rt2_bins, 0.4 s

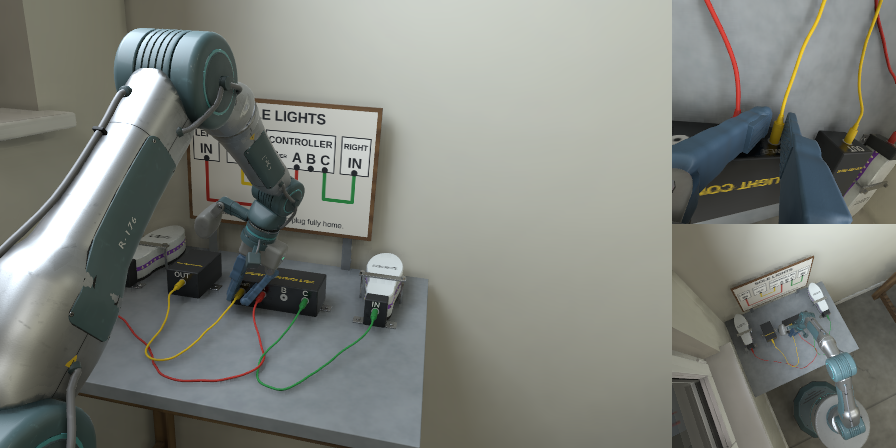R 648 -2 39, 3 36 -93, 9 93 36, 17. Base. Camera -213 -285 521, 94 9 -34, 12 -99 6

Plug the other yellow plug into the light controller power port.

0 115 117 172 128 128 128 208 128 128 128
